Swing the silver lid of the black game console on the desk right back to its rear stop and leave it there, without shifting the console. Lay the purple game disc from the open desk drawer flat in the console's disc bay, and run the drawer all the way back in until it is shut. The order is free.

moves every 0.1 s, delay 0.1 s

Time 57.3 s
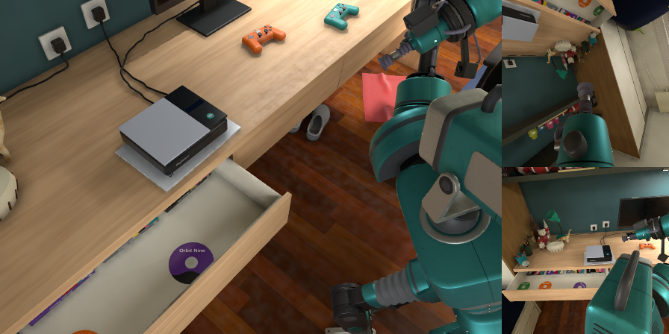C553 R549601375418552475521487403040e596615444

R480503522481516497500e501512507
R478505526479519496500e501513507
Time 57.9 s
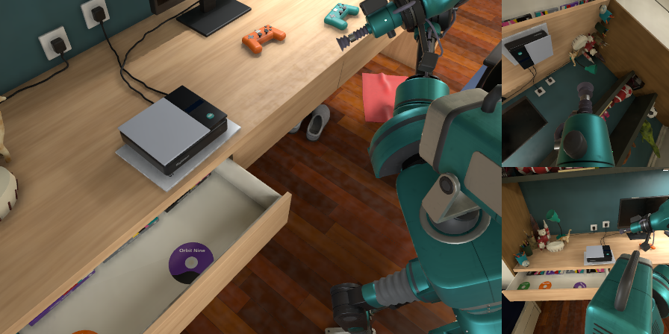C553 R535605391415550485480443420040e596624449

R471521534470525495500e495520508
R470525533470526495500e493520508
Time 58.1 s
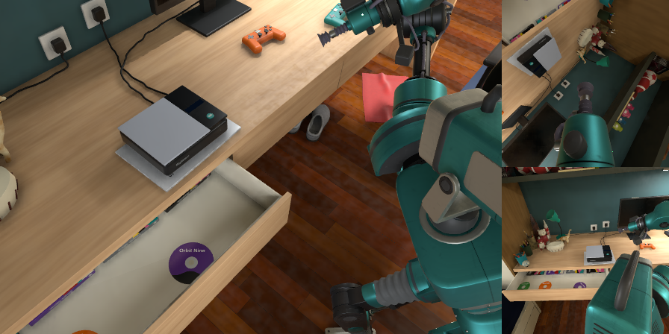C553 R529608399414551490465428440040e595629451

R469529531469526495500e490521508
R469533527469526495500e489520507
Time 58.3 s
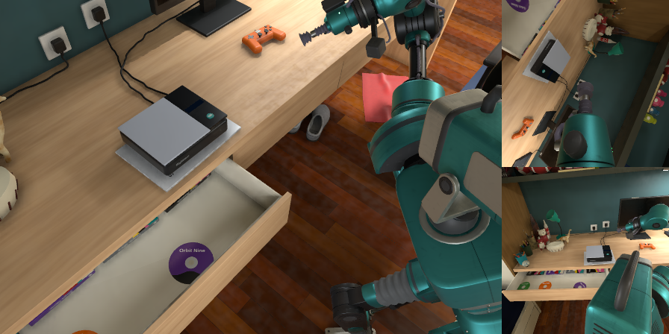C553 R522614406415552494453419466040e594634453

R468537523470526495500
R468541519471526495500e485519505
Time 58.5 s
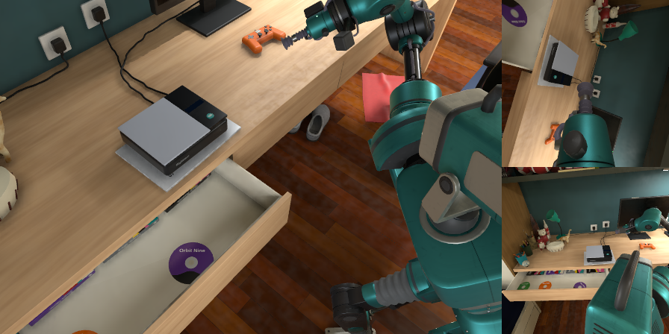C553 R515621412416555498446416496040e591638455

R469543515472526496500e483519504
R470544510474525496500e480518503
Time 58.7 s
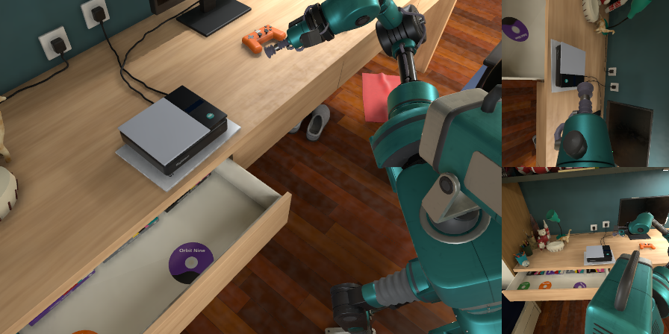C553 R508630417418558501444421525040e587643456

R471545505475524496500e478516502
R473545500477524497500e477514501
